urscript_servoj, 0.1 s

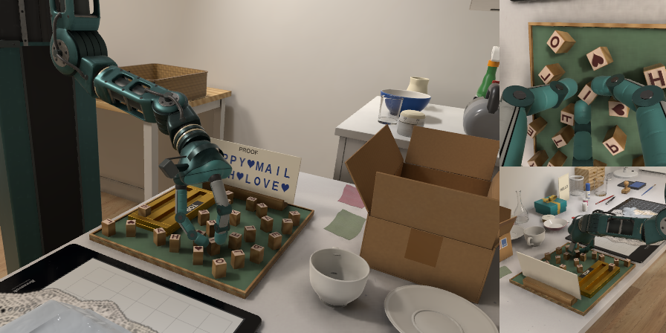R joints -10 -6 85 -61 -26 -112, 493 2 42, 46 -12 -88, -86 21 -47, 18, tips 0 -15 152, 16 10 153, -15 9 153. Torso joints 753. Base. Camera 923 -443 399, -60 72 -35, 75 65 8
servoj([-0.1778, -0.1023, 1.4901, -1.0630, -0.4533, -1.9630])
rq_move(224)
set_thumb([0.000, -0.015, 0.152])
set_index([0.016, 0.010, 0.153])
set_middle([-0.015, 0.009, 0.153])
set_torso([0.753])
set_base([0.000, 0.000, 0.0000])

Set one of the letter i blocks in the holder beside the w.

servoj([-0.1781, -0.1110, 1.5274, -1.0129, -0.4682, -2.0180])
rq_move(253)
set_thumb([0.000, -0.012, 0.150])
set_index([0.010, 0.005, 0.149])
set_middle([-0.008, 0.004, 0.149])
set_base([0.000, 0.000, -0.0002])
